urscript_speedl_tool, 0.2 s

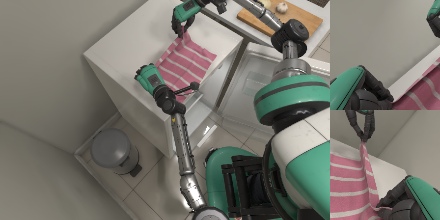R 32 690 642, -16 99 -5, -93 -16 -34, 0, tips 15 45 123, 23 53 127, 4 49 126, -12 47 122, -28 49 109. L -98 683 442, -33 78 53, 42 62 -66, 0, tips 14 -42 124, 22 -50 126, 5 -49 126, -13 -47 121, -28 -49 109. Camera 1637, -4 92 39, 100 5 0

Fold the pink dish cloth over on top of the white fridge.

speedl(in_tool([0.054, -0.072, 0.037, 0.09, 0.02, -0.14]), a=5) # right
rq_move(255) # right
set_thumb([0.000, 0.000, 0.000]) # right
set_index([0.000, 0.000, 0.000]) # right
set_middle([0.000, 0.000, 0.000]) # right
set_ring([0.000, 0.000, 0.000]) # right
set_little([0.000, 0.000, 0.000]) # right
speedl(in_tool([0.059, 0.112, -0.013, -0.47, -0.02, -0.03]), a=5) # left
rq_move(255) # left
set_thumb([0.000, 0.000, 0.000]) # left
set_index([0.000, 0.000, 0.000]) # left
set_middle([0.000, 0.000, 0.000]) # left
set_ring([0.000, 0.000, 0.000]) # left
set_little([0.000, 0.000, 0.000]) # left
